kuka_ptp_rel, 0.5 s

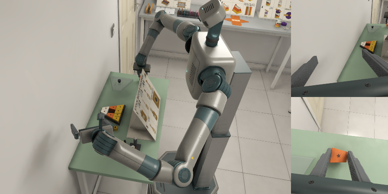R joints 62 74 -110 119 49 -79 -14, 333 -537 58, -12 -40 -91, -96 28 0, 46. L joints 46 51 -15 91 -75 82 -51, 668 322 460, 34 -81 -48, -94 -32 -12, 128. Torso joints 927. Base. Camera 522 1121 1350, -10 -73 -67, -99 9 5

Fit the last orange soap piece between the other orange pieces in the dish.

R: PTP_REL {A1 3.30, A2 -13.77, A3 3.96, A4 -7.34, A5 7.57, A6 -3.54, A7 1.65}
R: GRIP(39.9)
L: PTP_REL {A1 -0.07, A2 0.13, A3 0.11, A4 0.25, A5 0.09, A6 -0.03, A7 0.14}
